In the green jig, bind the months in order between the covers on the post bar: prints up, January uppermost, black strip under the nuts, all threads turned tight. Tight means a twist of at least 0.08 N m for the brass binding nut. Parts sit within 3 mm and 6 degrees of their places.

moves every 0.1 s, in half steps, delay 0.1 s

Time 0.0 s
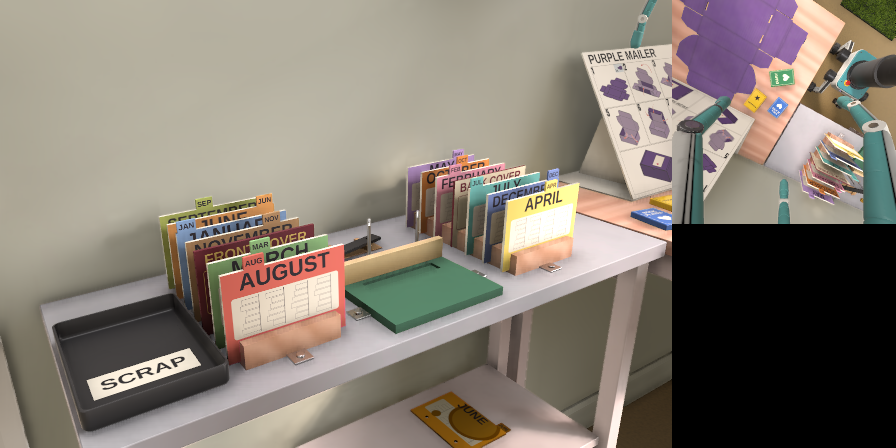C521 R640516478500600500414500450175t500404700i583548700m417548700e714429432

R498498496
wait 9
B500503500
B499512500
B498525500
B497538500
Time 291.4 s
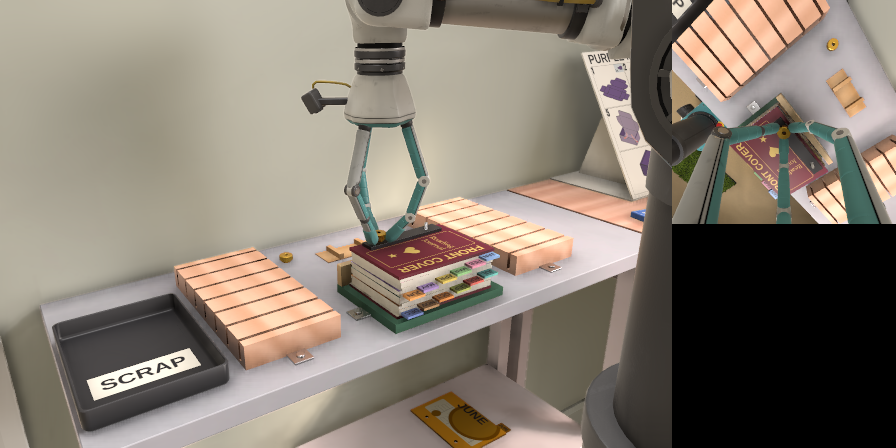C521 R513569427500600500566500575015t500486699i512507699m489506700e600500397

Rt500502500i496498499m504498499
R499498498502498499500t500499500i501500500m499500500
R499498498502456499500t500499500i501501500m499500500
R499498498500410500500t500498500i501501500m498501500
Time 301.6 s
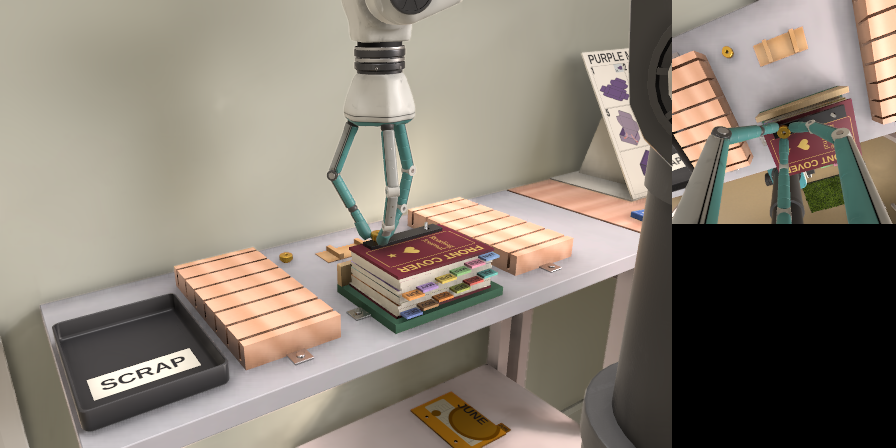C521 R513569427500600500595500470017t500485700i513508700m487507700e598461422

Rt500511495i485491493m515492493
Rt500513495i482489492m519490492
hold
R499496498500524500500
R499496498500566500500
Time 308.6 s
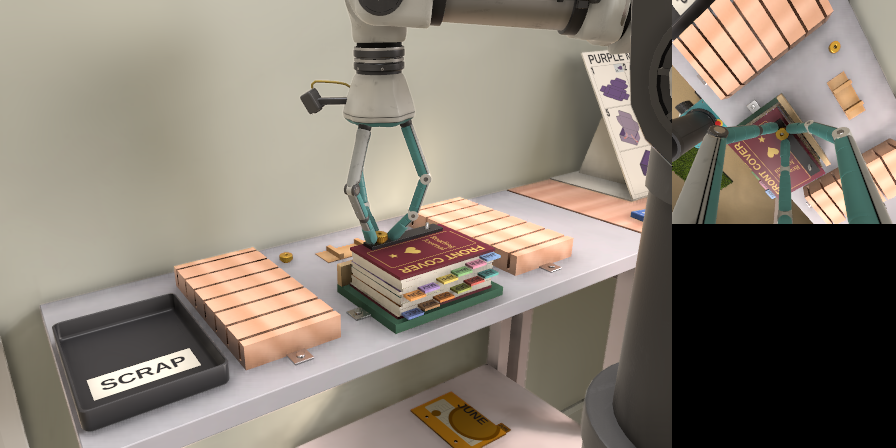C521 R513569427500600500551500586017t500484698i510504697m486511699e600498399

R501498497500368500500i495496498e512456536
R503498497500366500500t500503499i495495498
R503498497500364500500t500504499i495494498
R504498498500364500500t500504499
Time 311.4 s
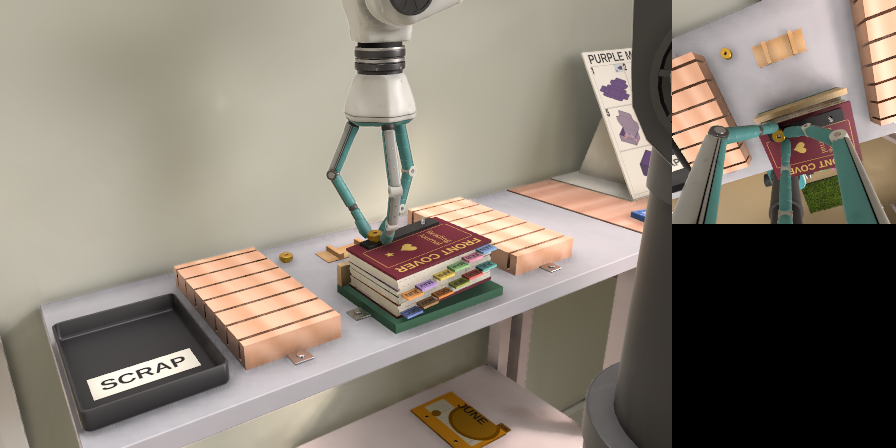C521 R514569428500600500595500470013t500484698i504503695m487511699e598461423

Rt500503499i500494498m498501500
Rt500496500i511502501m494502500
Rt500492501i512508502m493501500
Rt500491502i512510503
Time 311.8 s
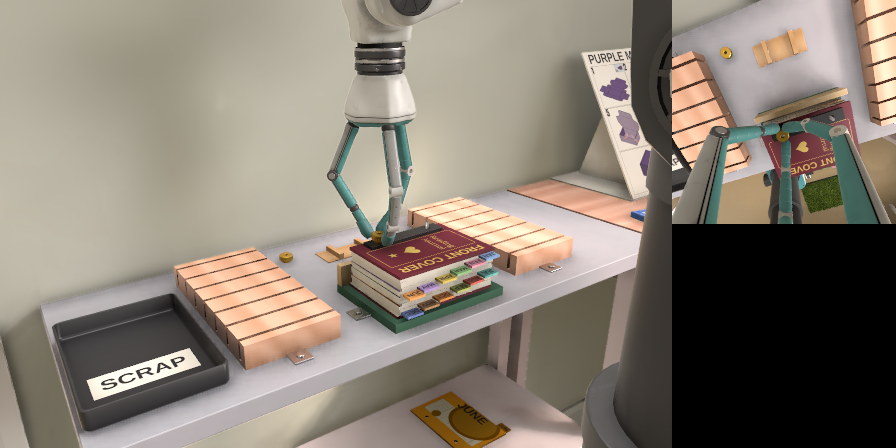C521 R514569428500600500595500470018t500485697i511499696m484512699e598461422

R498496496500500500500i508509502m498500500
Ri502506502
hold
hold
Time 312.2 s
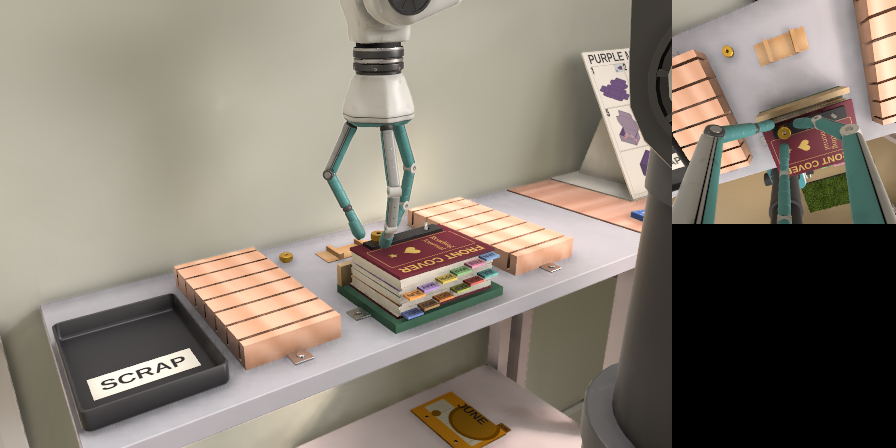C521 R513569427500600500595500470036t500476699i522511699m479513699e597461422

Rt500505500i496499500m503497500
Ri496498500
Rt500505500i496498500m504497500
Rt500505500i496498500m504498500
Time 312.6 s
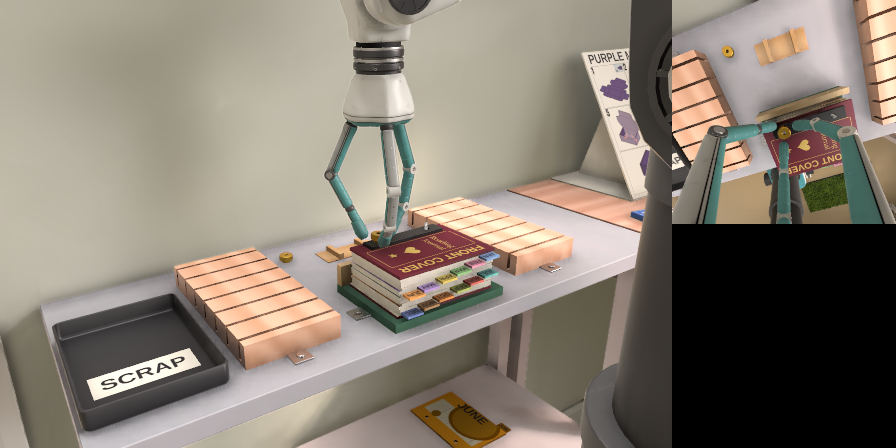C521 R513569427500600500595500470028t500481699i518510699m482510699e598461422

Rt500505500i496498500m504498500
Rt500505500i496498500m504498500
Rt500505500i496498500m504498500
Rt500499500i496498500m504498500
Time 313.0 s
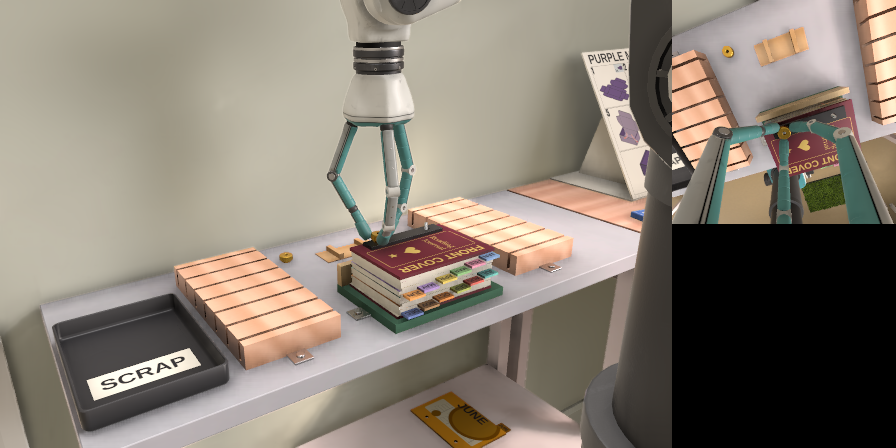C521 R513569427500600500595500470018t500486700i513508699m486508699e598461422

Rt500502500i499499500m501499500
Rt500507497i493496497m507496497
Rt500513495i487492494m513492494
Rt500516494i483490493m517490493
R501498497500508500500t500514495
R501498497500522500500
R501498497500534500500
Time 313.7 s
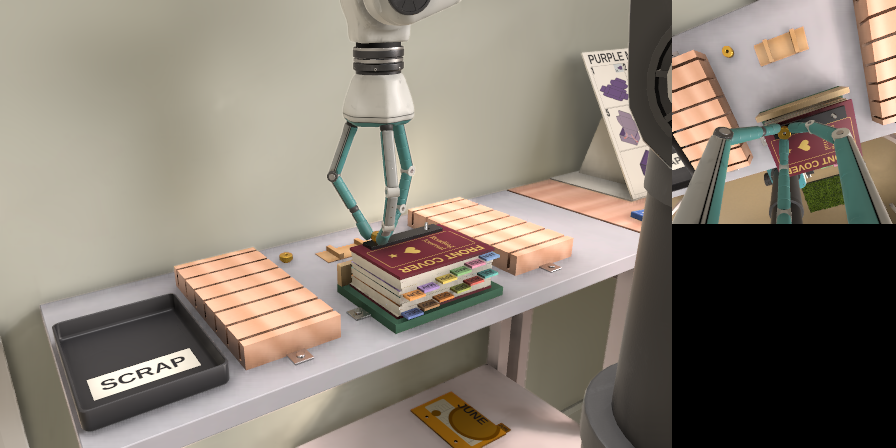C521 R513569427500600500595500469014t500488699i512507699m488507699e598461422

R499498498500542500500
R501498497500544500500
R501498497500546500500i482493493m514488493
R501498497502538499500
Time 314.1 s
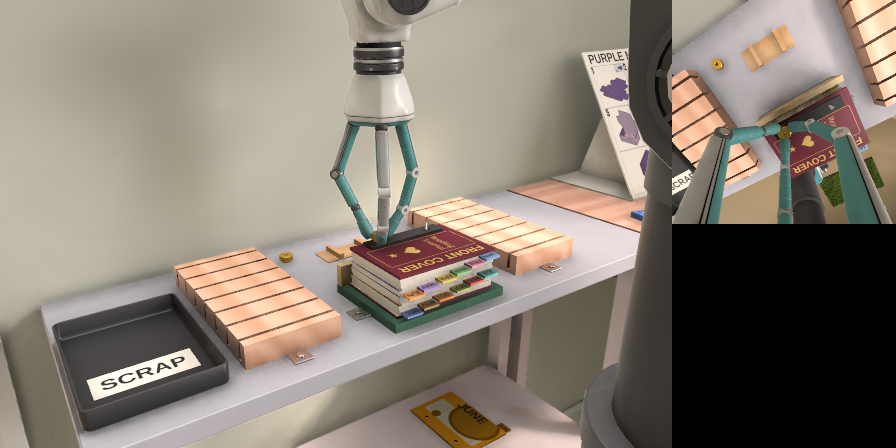C521 R513569427500600499586500450014t500487699i513505699m490509699e598463422

Ri480495493m512486494
Ri481496493m512484493
hold
Ri481498493m512482493
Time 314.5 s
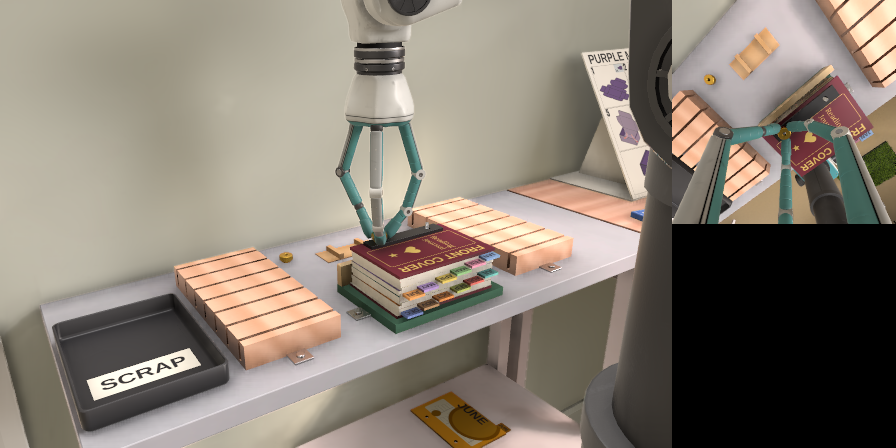C521 R513569427500600500577500436014t500488699i512504699m489510699e599464421

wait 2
Ri481499494m511481493
hold
R498498495
Ri480499494m515484493
Rt500512496m517489492
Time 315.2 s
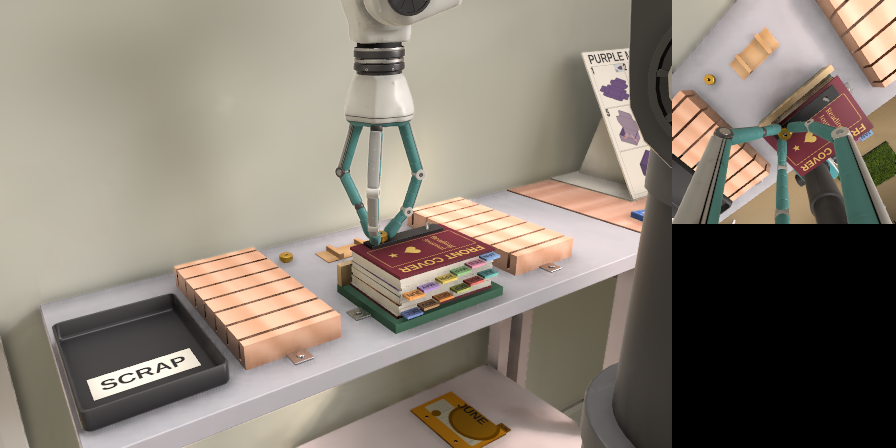C521 R513569427500600500577500436014t500489698i512505699m485504699e599464421

Rt500508497i482494493m513505497
Rt500507498i482492493m510506498
Rt500508497
R500500489498500501500i484493493
Rt500508497i484493494
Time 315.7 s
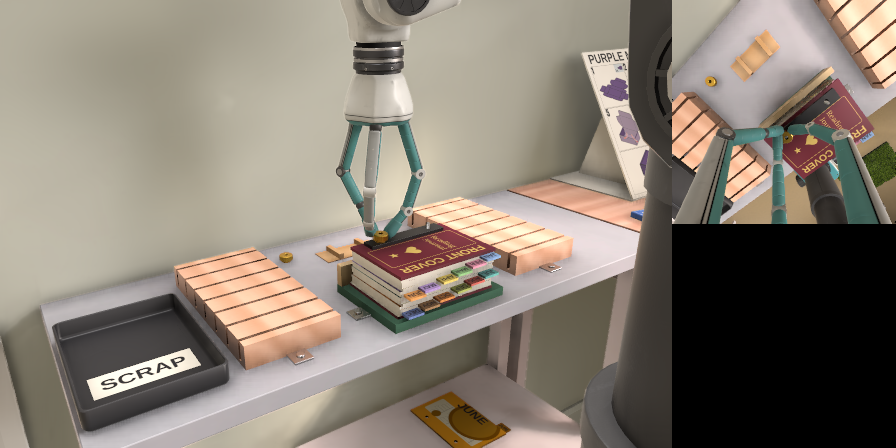C521 R513569428500600501577500436007t500493697i509508698m493493695e599464421

hold
hold
hold
hold
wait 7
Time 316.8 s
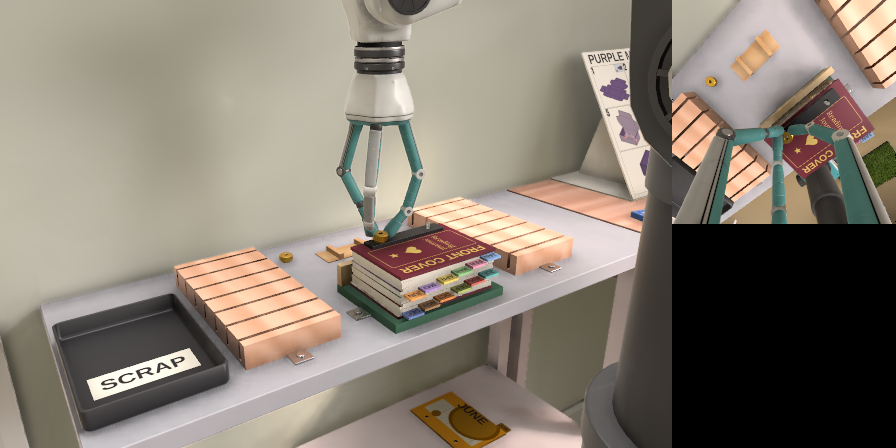C521 R513569428500600500577500436007t500493697i509508698m492493695e599464421

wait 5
Rt500506498i488495496m507502499
Rt500502500i496498499m503501500
Rt500499500i501500500m500501500
Rt500499500i501501500m499501500
Rt500499499i500501499m498502500
Rt500498500i500502500m497503501
Rt500494500i503503500m493508502
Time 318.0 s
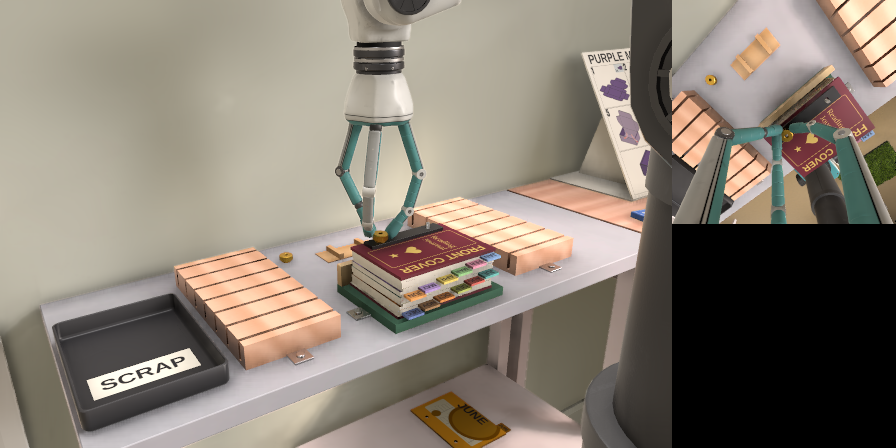C521 R513569427500600500577500436012t500491698i513509699m492492694e599464421

Rt500486501i509505500m486515504
Rt500486501i510505500m484518504
Rt500493501i507502500m490517503
Rt500499501i501499501m499507502
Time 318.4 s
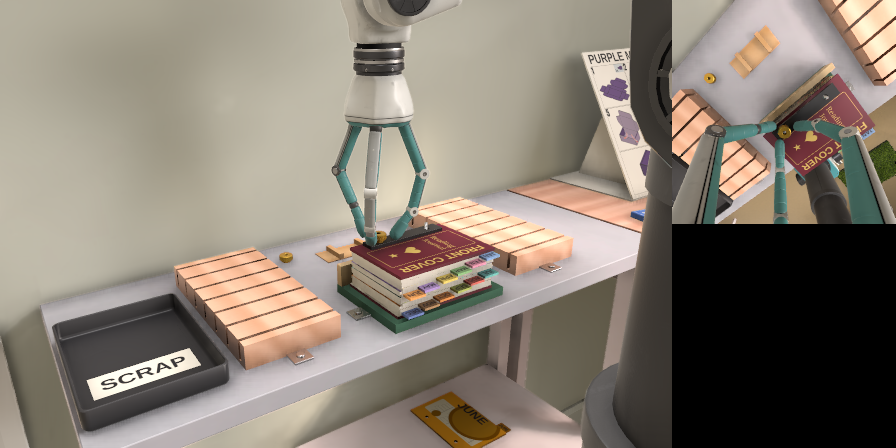C521 R513570427500600500577500436034t500477698i521514699m479506698e599464421

Rm503501501
Ri498498500
R499498498m502499500
hold
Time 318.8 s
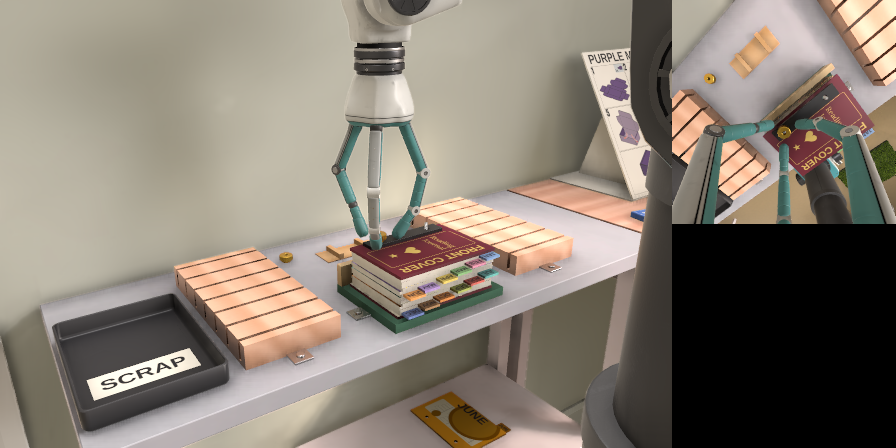C521 R513569427500600500577500436037t500476699i521513699m478512700e599464421

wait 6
R501498497t500505500i496498500m505497500
hold
Rt500501500i500500501m501499500
Rt500504499i495497499m506497498
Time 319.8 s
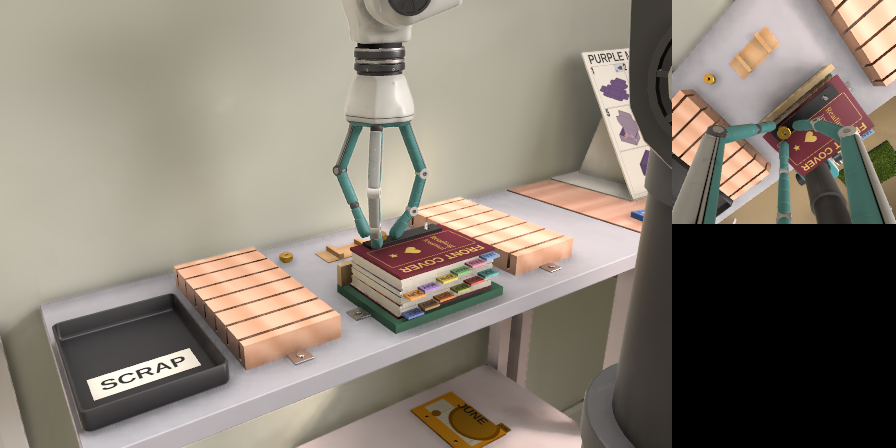C521 R513569427500600500577500436028t500480699i518511699m482510700e599464421

Rt500509497i489494496m511494496
Rt500510497i488493496m512493496
Rt500507498i491495497m509495497
Ri493495498m509495497
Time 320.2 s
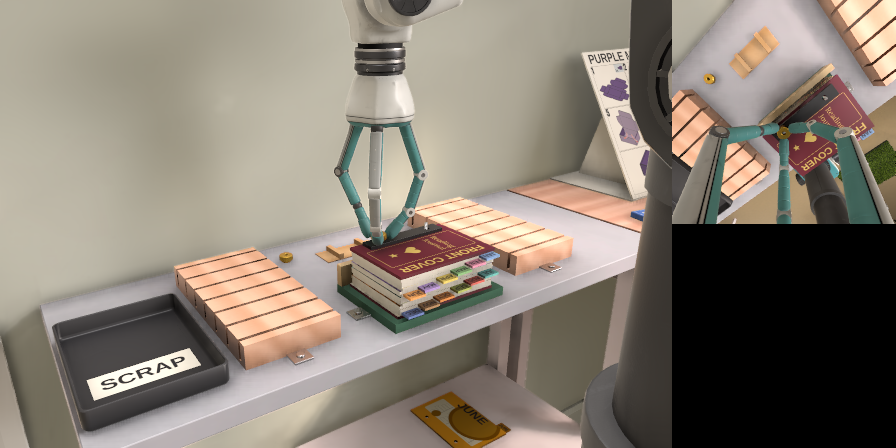C521 R513570427500600500577500436016t500485698i512507697m488507698e599464421

R499496498500506500500
R499498498500514500500
R501498497500520500500
R501498497502524499500
R501498497502522499500
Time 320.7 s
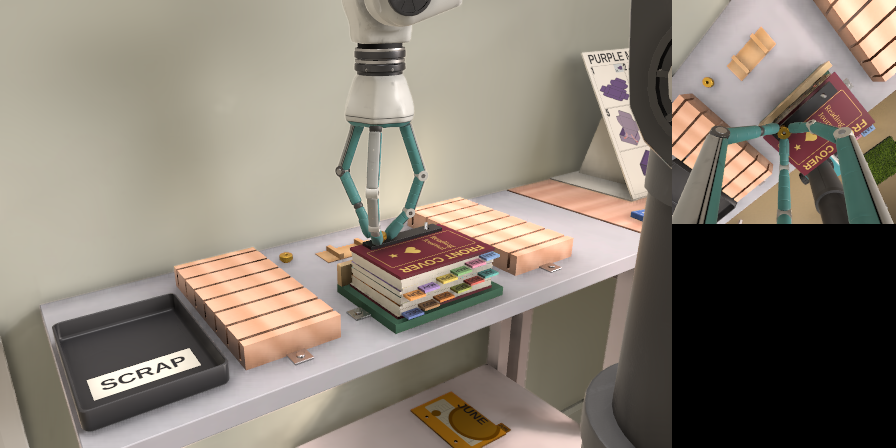C521 R513570427500600499573500432015t500485698i512507698m488507698e599465421

hold
Ri491498497
R499496498500502500500
Rm507493497
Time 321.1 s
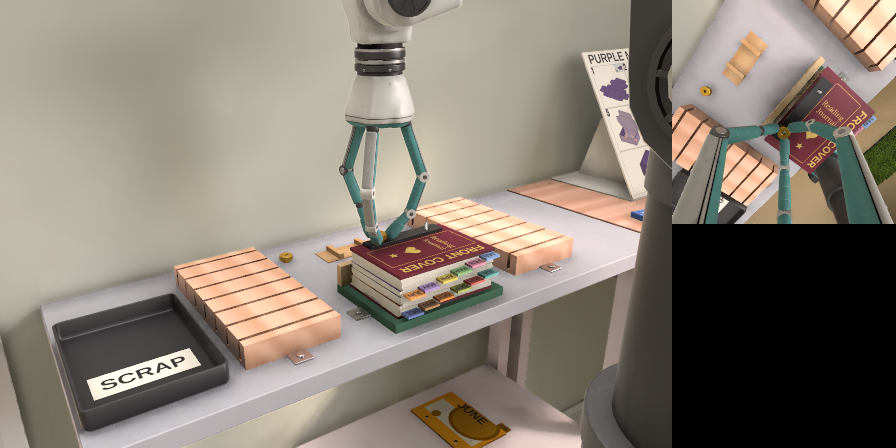C521 R513570427500600500566500425015t500485698i512506698m489508698e599465421

hold
R499498498500504500500t500508498i489496497m509492497
R499498498500518500500t500511497i485494495m513490495
R499498498500532500500i484494494m514489494
R501498497500530500500t500511496e504500498
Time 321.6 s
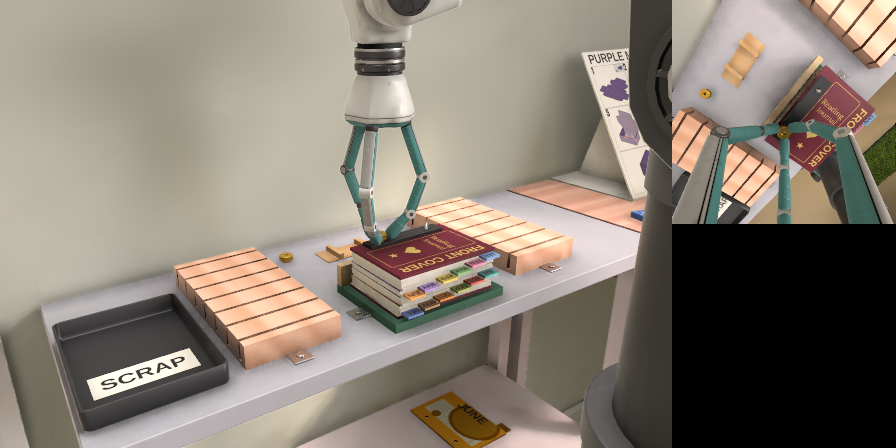C521 R513569427500600500562500422015t500486698i512506698m489508698e599465421

Rm513488494
Ri483496494m512487494
hold
hold
